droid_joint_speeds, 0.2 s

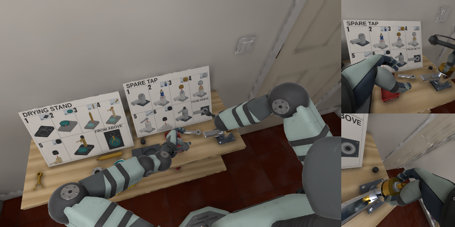R joints 127 -12 27 104 54 -14 71, 491 -159 107, 1 1 -100, 43 -90 0, 49, tips 15 9 104, 20 70 105, 6 70 105, -8 36 47. L joints 108 54 48 132 5 33 -17, 463 69 164, 9 -76 -65, -99 -12 0, 49, tips 13 -8 104, 20 -70 105, 5 -70 105, -8 -34 55. Torso joints 777. Base. Camera 109 218 909, 55 -13 -83, -28 -96 -3

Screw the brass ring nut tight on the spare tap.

[0.32, 0.37, -0.21, 0.87, -0.78, 1.57, -1.46, 0.26, -0.007, -0.026, 0.000, 0.000, 0.028, 0.000, 0.000, 0.024, 0.000, 0.000, -0.003, 0.013, 0.01, 0.00, 0.00, 0.00, 0.01, -0.01, 0.01, 0.39, 0.000, 0.000, 0.000, 0.000, 0.000, 0.000, 0.000, 0.000, 0.000, 0.000, 0.000, 0.000, -0.002, 0.000, 0.000, 0.00]
